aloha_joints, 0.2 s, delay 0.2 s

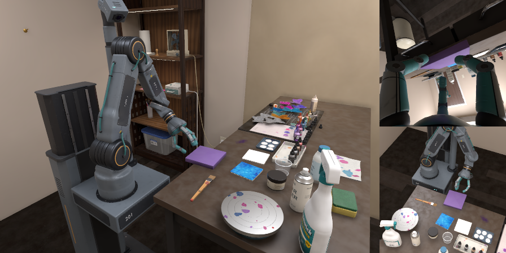R joints -97 19 135 -79 68 94, 203 323 43, 75 -4 -66, 57 56 60, 58, tips 0 -40 146, 30 18 146, -31 18 146. Torso joints 448. Camera 770 -468 545, -54 75 -39, 82 58 -2
[-1.701, 0.326, 2.348, -1.377, 1.186, 1.639, 0.41, 0.000, -0.040, 0.146, 0.030, 0.018, 0.146, -0.031, 0.018, 0.146, 0.448]

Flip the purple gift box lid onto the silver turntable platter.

[-1.798, 0.535, 2.269, -1.497, 1.510, 1.896, 0.42, 0.000, -0.038, 0.147, 0.032, 0.019, 0.147, -0.033, 0.019, 0.147, 0.448]
